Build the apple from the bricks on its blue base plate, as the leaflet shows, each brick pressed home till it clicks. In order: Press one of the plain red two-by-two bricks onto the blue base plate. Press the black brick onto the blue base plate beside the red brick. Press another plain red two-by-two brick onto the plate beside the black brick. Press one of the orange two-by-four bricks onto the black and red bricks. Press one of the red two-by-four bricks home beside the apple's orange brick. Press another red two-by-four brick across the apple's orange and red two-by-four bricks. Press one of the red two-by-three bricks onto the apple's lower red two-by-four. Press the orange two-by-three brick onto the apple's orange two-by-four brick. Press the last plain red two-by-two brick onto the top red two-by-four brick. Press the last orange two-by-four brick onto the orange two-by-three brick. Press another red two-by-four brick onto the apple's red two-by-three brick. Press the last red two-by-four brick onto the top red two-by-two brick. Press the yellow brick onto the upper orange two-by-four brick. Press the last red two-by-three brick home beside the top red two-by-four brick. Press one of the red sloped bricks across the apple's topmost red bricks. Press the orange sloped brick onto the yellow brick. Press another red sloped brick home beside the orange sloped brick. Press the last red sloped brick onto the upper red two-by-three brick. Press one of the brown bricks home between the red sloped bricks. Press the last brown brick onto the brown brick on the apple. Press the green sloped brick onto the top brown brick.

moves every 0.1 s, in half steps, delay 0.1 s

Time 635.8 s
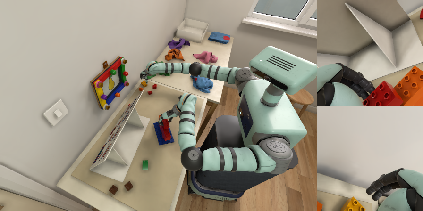C549 R485701487500600500443500582057t513505604i518574605m504575605e575653466 L523685378500600500597500525026t513480604i518441605m503440605e545646309

L498506496499498502500
L498508496499498502500
L500508497
L504506498
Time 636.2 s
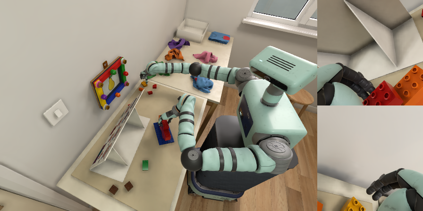C549 R485701487500600500443500582057t513505604i518574605m504575605e575653466 L523687378499600499596501527026t513480604i518441605m503440605e545646309

L504504498
L504504498
L502506497
L502508497
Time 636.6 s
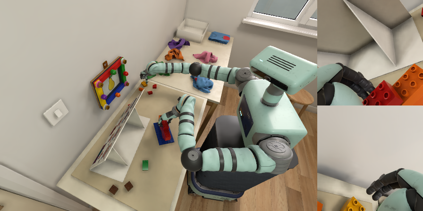C549 R486701487500600500443500582057t513505604i518574605m504575605e575653466 L523688378499600499596501527026t513479604i518441605m503440605e546647309

hold
hold
L502512497t504473490i499520493m501510497
L504518498t504472489i499521493
L504522498t504471489
